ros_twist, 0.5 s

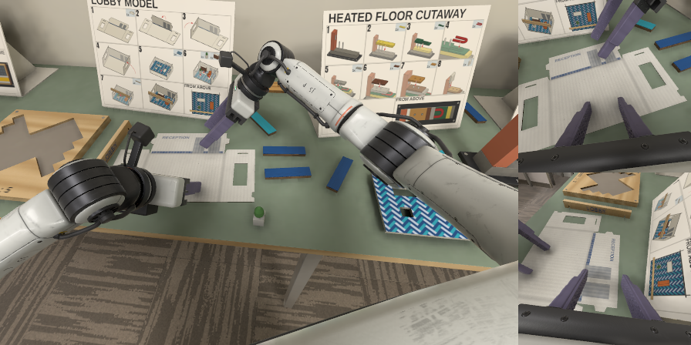R 642 -14 29, 14 66 -74, 96 -26 -6, 70. L 493 65 18, 56 -26 -79, -43 -90 0, 56. Base. Camera 142 -20 453, 61 -17 -78, -26 -96 0

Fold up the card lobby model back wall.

right_twist: {linear: {x: -0.014, y: 0.002, z: -0.020}, angular: {x: 0.00, y: 0.00, z: 0.00}}
right_gripper: {position: 0.070}
left_twist: {linear: {x: 0.000, y: 0.000, z: 0.000}, angular: {x: 0.00, y: 0.00, z: 0.00}}
left_gripper: {position: 0.056}
cmd_vel: {linear: {x: 0.000, y: 0.000}, angular: {z: 0.000}}
